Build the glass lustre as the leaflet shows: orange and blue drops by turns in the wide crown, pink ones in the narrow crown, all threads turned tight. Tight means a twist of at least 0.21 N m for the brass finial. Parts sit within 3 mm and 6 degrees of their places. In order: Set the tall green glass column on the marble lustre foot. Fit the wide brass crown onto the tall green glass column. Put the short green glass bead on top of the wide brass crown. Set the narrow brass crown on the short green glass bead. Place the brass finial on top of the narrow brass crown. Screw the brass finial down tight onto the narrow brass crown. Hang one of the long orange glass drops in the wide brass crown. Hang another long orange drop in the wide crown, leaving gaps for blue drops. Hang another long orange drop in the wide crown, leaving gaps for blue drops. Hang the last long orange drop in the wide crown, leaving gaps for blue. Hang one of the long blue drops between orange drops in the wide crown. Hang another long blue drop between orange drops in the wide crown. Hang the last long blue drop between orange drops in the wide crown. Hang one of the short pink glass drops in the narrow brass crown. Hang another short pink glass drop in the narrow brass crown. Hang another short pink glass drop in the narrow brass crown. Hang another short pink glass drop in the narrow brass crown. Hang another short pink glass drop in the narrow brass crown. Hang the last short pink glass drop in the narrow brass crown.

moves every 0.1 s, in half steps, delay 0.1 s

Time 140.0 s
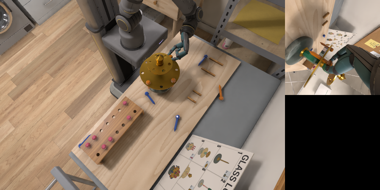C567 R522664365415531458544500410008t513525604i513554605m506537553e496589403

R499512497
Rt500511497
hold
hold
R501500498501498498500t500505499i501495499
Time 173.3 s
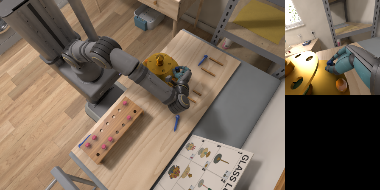C567 R528667350461551577589500545007t513526604i513554605m506537553e462613336

Rt500499500i500501500m500499500
R499496497t500499500i500501500m500499500
R501484490501502498500t500498500i500501500
R505470483t501500500
R511456470t500497500i500503500
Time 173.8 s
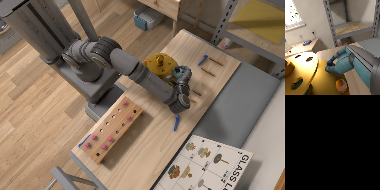C567 R528666349461551577589500545010t512524604i512556605m506537553e462613336

R513450458498502499500t500493500i500505500m500500504
R511464432487508496500m500500505
R506486408472516489500m500500505
R498516384445530481500m500500505
R491540374422544476500m500500504
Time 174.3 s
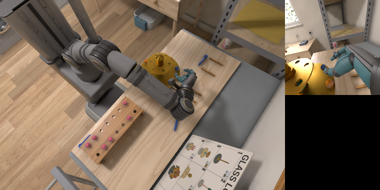C567 R531658338466557575591501541019t512518604i512561605m506537558e461614333

R483560380407550477500m500500503
R480572389402550480500
R482578404406546487500
R484578416416540495500
R489568436440528498500e499488529
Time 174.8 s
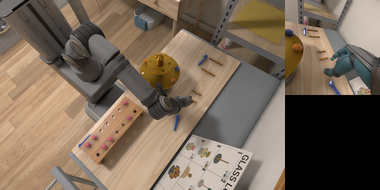C567 R530672311498596528600500506019t512517604i512562605m506536562e450599341

R493556454465516499500
R498536474
hold
hold
R500500500499500502500
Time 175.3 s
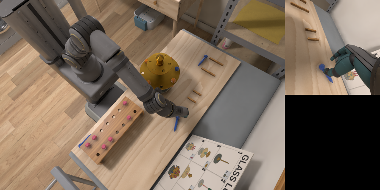C567 R528684300501600500600499492019t512517604i512562605m506536562e451598344

hold
hold
hold
R498516499
R498532499501502498500
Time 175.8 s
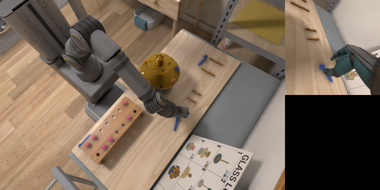C567 R528684300500600500600500492019t512517604i512562605m506536562e451598344

R498544499
R500542500t500503500i500498500
R501536498t500509500i500492500
R500526500t500502500i500497500
Rt501506499i501495499m500500499
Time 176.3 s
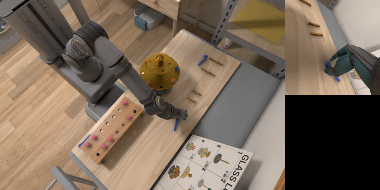C567 R528692300500600500600500491013t512522605i512557605m506536562e453601341

R498506499t500503500i500497500m500500501
Rt500504500
Rt500499500i500501500
Rt500503499i501497499m500500499
Rt501507498i502492498m500500497
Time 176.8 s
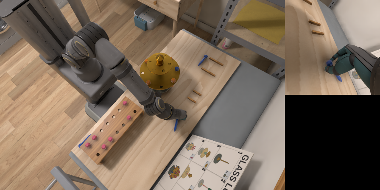C567 R528694300501600500600499491010t513523604i513556605m506536563e453601340

Rt501509498i501491498
R501496498t501510498i501491498m500500497
R501480498m500500497
R500458500503500499500t501510497i501491497
R497426510516496497500m500500497
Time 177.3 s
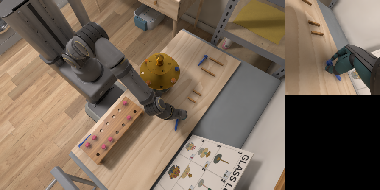C567 R528692300501600500600499492008t513525604i513554605m506537558e453601340

R492404518534490492500
R487392527562480488500
R483394534586472485500m500500498
R480400538603468486500
R477404541609466488500
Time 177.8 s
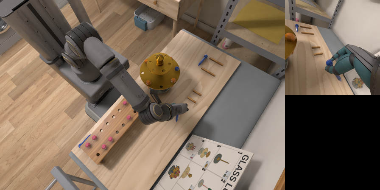C567 R526671307505592540600493502007t513525604i513554605m506537555e448599338

R471414545609466494500m500501498
R463426551609464499500
R450444560604466503500e514550456
R440460563595468504500e499532468
R442476559570476505500e485506481
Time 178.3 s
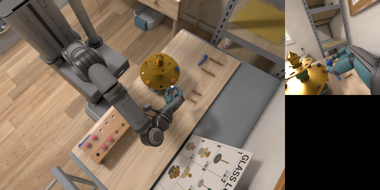C567 R518652320489534593597482518008t513525604i513554605m506538553e450611324

R450488547543486503500e473492485
R468496530
hold
R497500503502498501500
hold
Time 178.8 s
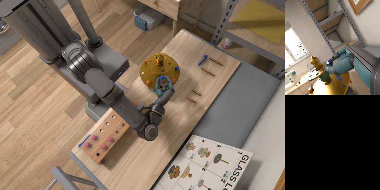C567 R510649329481509598595479521008t513525604i513554605m506538553e447610321

hold
R498508499501500504500
R498518499501500509500
R499526497
R501530498
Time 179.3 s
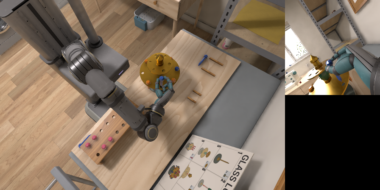C567 R509651328480508598596482521008t513525604i513554605m506538553e447611321

R500534500
R500540500
R500550500
R500556500
R500550500
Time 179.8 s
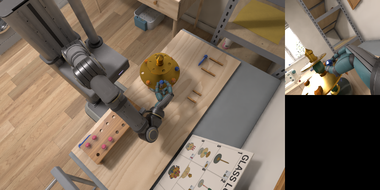C567 R510660328480507598596483521008t513525604i513554605m506538553e449615319

R498538499
R498520499
hold
R500502500
R500500500
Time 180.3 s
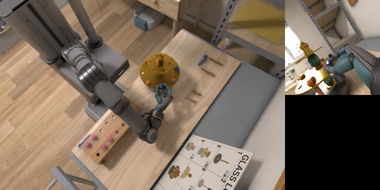C567 R509667328480508598596483521008t513525604i513554605m506538553e450620317

hold
Rt500507498i501493498
Rt500502500i500498500
Rt500499500i500501500
Rt500499500i500501500
R501498496t500498500i500502500
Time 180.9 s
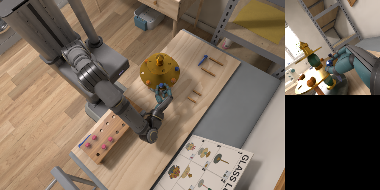C567 R509667328480508598596483521010t513524604i513556605m506538553e451620317

R503496482t500498500i500502500
R506496466
R507496450t500495500i500503500m500499503
R501494444i500503500m500500505e489534476
R475490459497504501500t500496500i500503500m500500505
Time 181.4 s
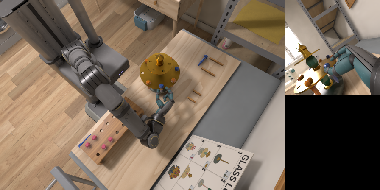C567 R511666322479508598596483522015t512520604i513559605m506537554e451623315

R441486475492510500500i500502500m499500505
R403480474478522497500m499500505
R375476457461536496500
R361472436444552499500m500500502
R359470422432564504500
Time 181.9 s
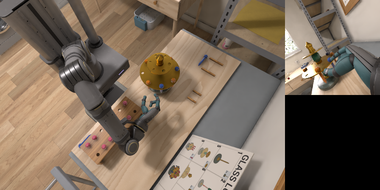C567 R494663314496523597598484508019t512518604i513562605m505537561e440613315

R361468415427570513500m500500501
R363470409427570519500
R365472408428568528500
R370476407433564534500
R372482408437560541500
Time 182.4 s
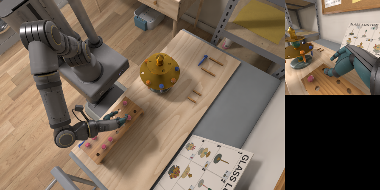C567 R464658293533572561592489463019t512517604i513562605m505537562e420590336

R372490408444556545500
R371504411454554546500t500499500
R371520418465550544500
R370542428480542531500
R372566439492532518500
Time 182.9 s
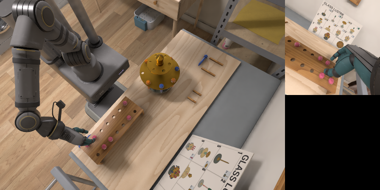C567 R434660272521596516572496430020t512517604i513562605m505537562e414584351

R385592458501518509500
R404608478
R437600495
R467578504502500501500
R490544505
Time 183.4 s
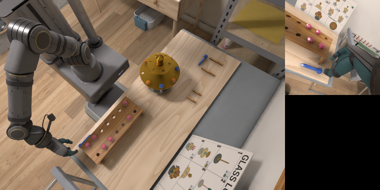C567 R412680266517597514564500423020t512517604i513562605m505537562e412589337

R499520504
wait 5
R503498499
hold
R503500499
hold
hold
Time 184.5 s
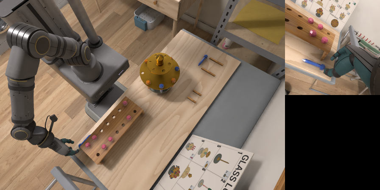C567 R411684266517597515564500423020t512517604i513562605m505537562e411591334

R506516502
R507532504498498499500
R510542507
R508542507t501503500i500498500
R508536507t500508500i500493500
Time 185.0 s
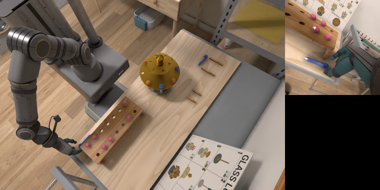C567 R413689267517597514564500423020t512517604i513562605m505537562e411592332

R505526504t500504500i500495500
R504514501t500505499i500496499m500500499
R502506501t500501500i500499500m500500501
Rt500503500i500497500m500500501
hold
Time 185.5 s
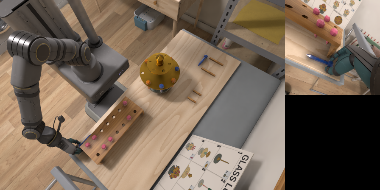C567 R413694268517597514564499423011t513523604i513556605m505537562e410593329

Rt500501500i500496500
Rt500502500i500498500m500500499
Rt501506498i501495498m500500498
R500496500t501511497i501491497m500500497
R500482500t501510497m500500497
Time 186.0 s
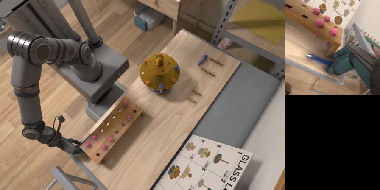C567 R413694268517597514564499423009t513524604i513554605m505537561e410593329

R501460498i501491498m500500497
R502428488m500500497
R503398476502500501500
R507372458m500500497
R511358445504500499500
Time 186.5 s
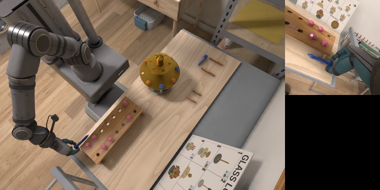C567 R414680265517597514564500423008t513525604i513554605m505537557e411590335

R518350441505500497500
R528348444507498498500m500500498
R540346454507496498500
R552346466509496497500
R566352483509494497500m500501498
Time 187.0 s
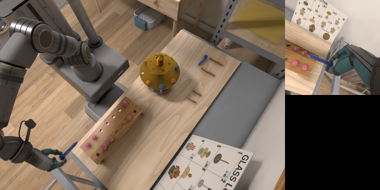C567 R419646254518597519565503424008t513525604i513554605m505537554e413589337

R580358500509492497500
R592366520508488496500
R603376538508486496500
R609388553507486498500
R614398563507484498500
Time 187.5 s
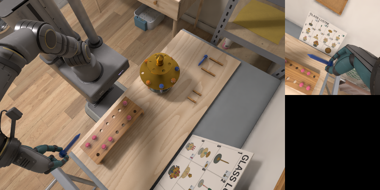C567 R438615257518595526571506430008t513525604i513554605m505538552e416590336

R617408574504484501500
R619416581499484504500
R621422590489484509500
R621428594479482512500
R621434601467482517500
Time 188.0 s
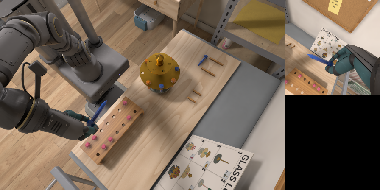C567 R465595275511596527579508439008t513525604i513554605m505538552e422588341

R622440605458482520500
R623448610452482521500
R622454613449482522500
R619464617448484519500
R617472622446486519500
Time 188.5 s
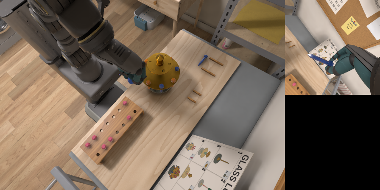C567 R492583298493599493586503449008t513525604i513554605m505538552e426585352

R613484628444486518500
R608496632442486518500
R598516635441488515500
R584536639440490513500
R561564639438492512500
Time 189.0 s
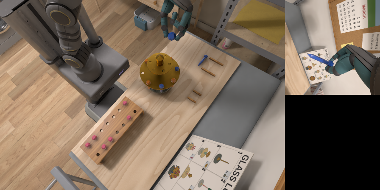C567 R516582326482585450591494458008t513525604i513554605m505538552e434586360

R540588634438492512500t500508498i502490497
R512610621438496510500
R494628607440500511500
R474638590447502509500
R463644579454504507500
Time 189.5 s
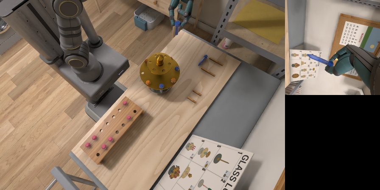C567 R521603354478550416593485466008t513525604i513554605m505538552e434586368

R453646565467504504500
R449648555477504501500
R448644545487504500500
R453634536
R466608521
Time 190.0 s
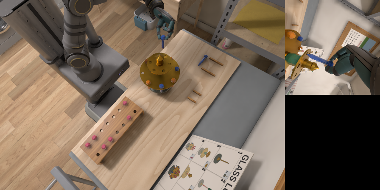C567 R511636368476530408593479469008t513525604i513554605m505538552e441589374

R480578511
R491544503
hold
hold
hold
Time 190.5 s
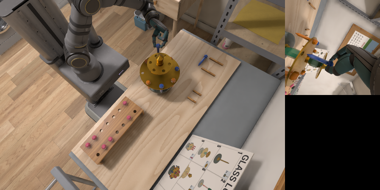C567 R507649370475530408592479468008t513525604i513554605m505538552e446593378

hold
hold
R499498496
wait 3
R497512497499500502500
R497524497499500504500
R499534496
